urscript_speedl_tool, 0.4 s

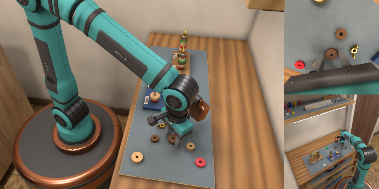R 110 687 472, 0 100 0, -55 0 84, 41. Camera 712, 0 71 71, 100 0 0

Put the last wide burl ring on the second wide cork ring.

speedl(in_tool([-0.003, 0.007, -0.033, -0.01, 0.00, 0.00]), a=5)
rq_move(195)
